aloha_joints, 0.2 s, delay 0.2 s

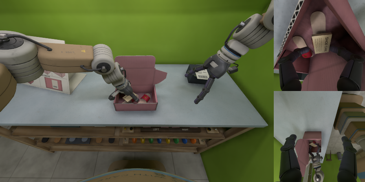R joints 115 44 -105 99 -71 27 -28, 414 -236 184, 1 35 -94, -100 4 0, 126, tips 0 -75 146, 0 74 147. L joints 94 6 -109 81 -54 -5 30, 473 30 37, 25 -25 -94, 71 70 0, 54, tips 0 35 134, 0 -35 134. Torso joints 486. Base. Head 0 50. Camera 100 -2 531, 64 0 -77, 0 -100 0
[1.646, 0.100, -1.906, 1.411, -0.941, -0.085, 0.525, 0.42, 0.000, 0.035, 0.134, 0.000, -0.035, 0.134, 2.005, 0.775, -1.824, 1.734, -1.238, 0.479, -0.487, 1.00, 0.000, -0.075, 0.146, 0.000, 0.074, 0.147, 0.486, 0.000, 0.000, 0.000, -0.001, 0.873]

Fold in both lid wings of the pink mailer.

[1.759, 0.130, -1.860, 1.495, -1.014, -0.022, 0.593, 0.43, 0.000, 0.036, 0.134, 0.000, -0.035, 0.134, 1.999, 0.775, -1.826, 1.736, -1.234, 0.473, -0.487, 1.00, 0.000, -0.075, 0.145, 0.000, 0.074, 0.147, 0.489, 0.000, 0.000, 0.000, -0.001, 0.873]
